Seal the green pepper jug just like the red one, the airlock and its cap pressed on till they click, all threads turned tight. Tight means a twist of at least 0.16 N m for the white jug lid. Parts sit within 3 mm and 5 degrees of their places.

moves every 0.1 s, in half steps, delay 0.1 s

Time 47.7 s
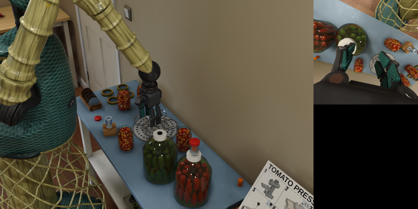C534 R487713551498600508452492587066e426557518

R433526572515562514500
R436532566513560515500
R440536561513560515500
R443538561513560518500
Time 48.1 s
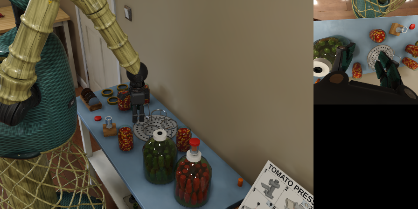C534 R473719565495598519497480598066e427558524

R443540561512560519500
R445542558512560519500
R443542559512558522500
R443544559512558525500
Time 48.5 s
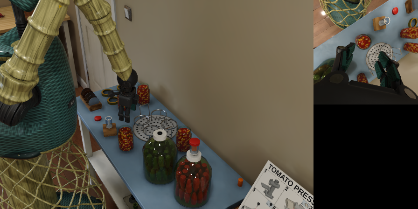C534 R461728578492595530543476587066e435563524

R443546559511558527500
R443546561509556528500
R444546560508552527500
R448544556508546524500
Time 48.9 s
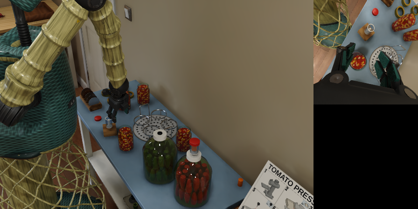C534 R448738591488591540578484560066e452576518

R451544553508542524500
R454548552506538522500e604632441
R455552554505534521500e595638463
R463548548505526515500e574622479
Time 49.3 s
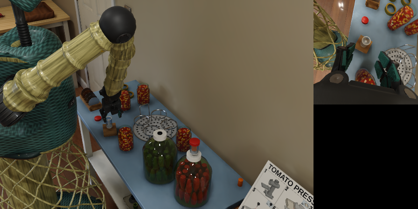C534 R438748602486587547594496534066e474602508

R479540535503516508500e549592491
R489526517502506504500
R497510506501502501500
hold
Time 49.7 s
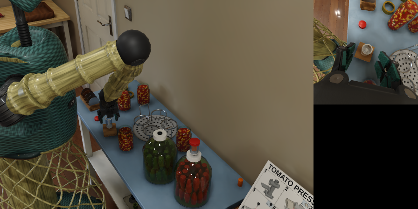C534 R435754607486586549596500527066e480615508

hold
hold
hold
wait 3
R500508506
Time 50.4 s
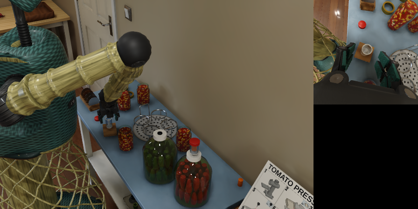C534 R435754607486586550596500527066e481615507

R498518511
R496532519
R494544524
R492544526
